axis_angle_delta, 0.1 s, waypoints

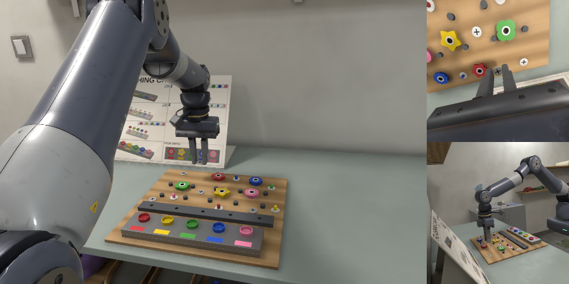R 678 38 71, 2 0 -100, -1 100 0, 19. Base. Camera -50 -216 417, 90 26 -36, 26 -96 -5

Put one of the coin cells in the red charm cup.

position: -9.0 2.1 0.7; rotation: -0.17 0.96 -0.23 0.2; gripper: 1.6
base: 0.0 0.0 0.0
